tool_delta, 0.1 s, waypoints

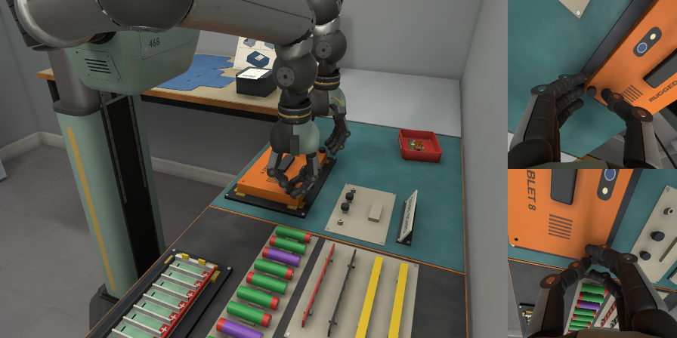R 75 415 644, 4 100 1, 100 -3 -7, 10, tips 0 -11 144, 23 -1 143, 0 17 148, -23 -1 143. L 160 414 825, 3 100 1, -99 3 -15, 25, tips 0 22 145, 23 -20 147, 0 -21 146, -23 -21 146. Base. Camera 467, -1 50 86, 100 1 0

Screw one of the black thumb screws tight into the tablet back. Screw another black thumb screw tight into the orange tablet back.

R500500500500500500490t500515493i500500500m500485495r500499500 L500499500500500499501t500501500i500500500m500500500r500501500 B500500500
